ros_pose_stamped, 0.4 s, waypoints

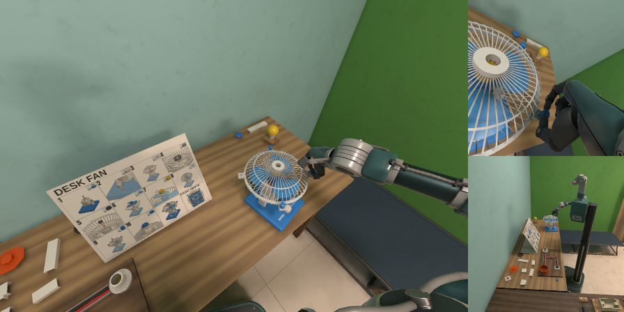R 462 -361 192, -1 -9 -100, 99 -15 0, 3, tips 20 34 106, 21 59 107, 6 45 62, -10 43 56, -22 41 51. Base. Camera 128 -20 723, 65 -12 -75, -19 -98 0
pose: {position: {x: 0.4621, y: -0.3609, z: 0.1923}, orientation: {x: 0.758, y: 0.650, z: -0.033, w: 0.030}}
gripper: {position: 0.0032}
thumb: {thumb_x: 0.0197, thumb_y: 0.0338, thumb_z: 0.1063}
index: {index_x: 0.0213, index_y: 0.0592, index_z: 0.1072}
middle: {middle_x: 0.0064, middle_y: 0.0448, middle_z: 0.0624}
ring: {ring_x: -0.0099, ring_y: 0.0425, ring_z: 0.0562}
little: {little_x: -0.0217, little_y: 0.0415, little_z: 0.0512}
base: {forward: 0.0000, left: 0.0000, turn_left: 0.000}

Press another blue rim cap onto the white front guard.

pose: {position: {x: 0.4623, y: -0.3608, z: 0.1949}, orientation: {x: 0.758, y: 0.650, z: -0.034, w: 0.029}}
gripper: {position: 0.0000}
thumb: {thumb_x: 0.0212, thumb_y: 0.0453, thumb_z: 0.1013}
index: {index_x: 0.0211, index_y: 0.0467, index_z: 0.0995}
middle: {middle_x: 0.0063, middle_y: 0.0449, middle_z: 0.0627}
ring: {ring_x: -0.0100, ring_y: 0.0427, ring_z: 0.0558}
little: {little_x: -0.0212, little_y: 0.0413, little_z: 0.0515}
